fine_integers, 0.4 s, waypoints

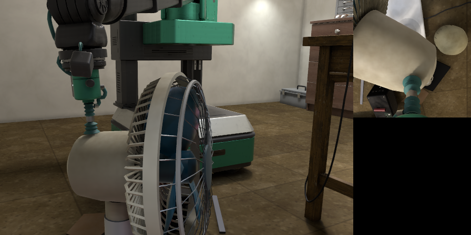R 804 -560 378, 5 5 -100, 1 -100 -5, 0. Camera 1303 -666 500, -87 44 -19, 45 89 1
80359,-56033,37833,-30897,-148,-730,0

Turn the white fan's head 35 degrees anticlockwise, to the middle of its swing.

80979,-56594,37724,-30697,-3050,-648,0
